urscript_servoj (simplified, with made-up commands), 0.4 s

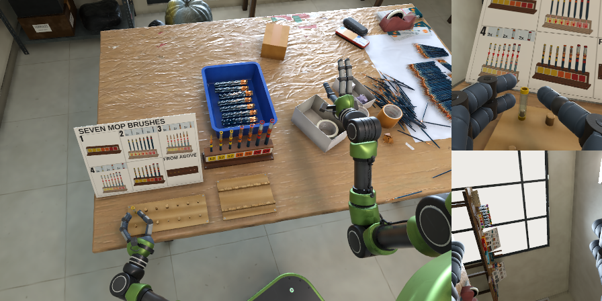R joints 25 5 131 0 -70 0, 598 -461 1160, 88 -41 26, -23 11 97, 126, tips 0 -75 146, 12 74 147, -12 74 147. L joints 30 17 54 92 -86 -20, 673 320 828, 96 -27 1, -27 -96 0, 21, tips 0 20 146, 12 -19 146, -12 -18 146. Torso joints 583. Base. Camera 195 296 1912, 41 -32 -85, -57 -82 3
right: servoj([0.4375, 0.0793, 2.2841, 0.0033, -1.2272, -0.0026])
right: rq_move(0)
right: set_thumb([0.000, -0.075, 0.146])
right: set_index([0.012, 0.074, 0.147])
right: set_middle([-0.012, 0.074, 0.147])
left: servoj([0.5222, 0.2980, 0.9338, 1.6018, -1.5002, -0.3452])
left: rq_move(212)
left: set_thumb([0.000, 0.020, 0.146])
left: set_index([0.012, -0.019, 0.146])
left: set_middle([-0.012, -0.018, 0.146])
set_torso([0.583])
set_base([0.000, 0.000, 0.0000])

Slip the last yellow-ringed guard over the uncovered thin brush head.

right: servoj([0.4373, 0.0785, 2.2847, 0.0023, -1.2258, -0.0025])
left: servoj([0.4833, 0.4624, 0.5784, 1.6323, -1.4682, -0.5350])
left: set_thumb([0.000, 0.019, 0.145])
left: set_index([0.012, -0.018, 0.147])
left: set_middle([-0.012, -0.019, 0.146])
set_base([0.000, 0.000, 0.0003])
